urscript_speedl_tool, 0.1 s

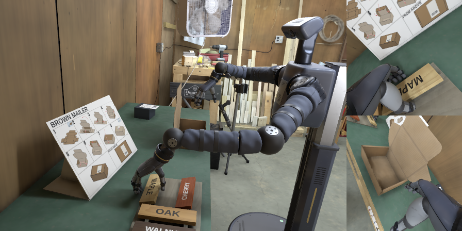R 225 405 1507, 9 99 4, -91 10 -40, 96, tips 15 -12 123, 21 106 124, 4 106 125, -13 107 121, -28 104 102. L -47 553 821, 16 99 -2, 98 -16 -13, 68, tips 15 -5 125, 21 -88 125, 4 -88 125, -12 -89 122, -27 -91 109. Base. Camera 579, 2 31 95, 100 -6 0

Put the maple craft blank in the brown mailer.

speedl(in_tool([0.000, 0.000, 0.000, 0.00, 0.00, 0.00]), a=5) # right
rq_move(0) # right
set_thumb([0.000, 0.000, 0.000]) # right
set_index([0.000, 0.000, 0.000]) # right
set_middle([0.000, 0.000, 0.000]) # right
set_ring([0.000, 0.000, 0.000]) # right
set_little([0.000, 0.000, 0.000]) # right
speedl(in_tool([0.000, 0.000, 0.000, 0.00, 0.00, 0.00]), a=5) # left
rq_move(90) # left
set_thumb([0.000, -0.050, 0.000]) # left
set_index([0.001, 0.047, 0.002]) # left
set_middle([0.000, 0.052, 0.000]) # left
set_ring([0.000, 0.040, 0.000]) # left
set_little([0.000, 0.041, 0.009]) # left
set_base([0.000, 0.000, 0.00])
